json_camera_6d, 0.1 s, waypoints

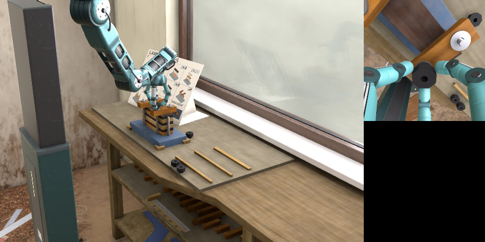R -113 -77 2157, 1 93 37, 76 23 -60, 37, tips 0 -27 152, 23 13 153, -23 13 153. Base. Camera 926, 0 -93 -37
{"arm": {"position": [-0.113, -0.077, 2.157], "rotation": [0.645, -0.289, 0.708, 0.764, 0.234, -0.601], "gripper": 0.037, "thumb": [0.000, -0.027, 0.152], "index": [0.023, 0.013, 0.153], "middle": [-0.023, 0.013, 0.153]}, "base": [0.000, 0.000, 0.000]}

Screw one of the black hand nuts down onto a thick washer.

{"arm": {"position": [-0.113, -0.078, 2.157], "rotation": [0.163, -0.368, 0.915, 0.987, 0.058, -0.153], "gripper": 0.018, "thumb": [0.000, -0.023, 0.152], "index": [0.019, 0.010, 0.153], "middle": [-0.019, 0.010, 0.153]}, "base": [0.000, 0.000, 0.000]}
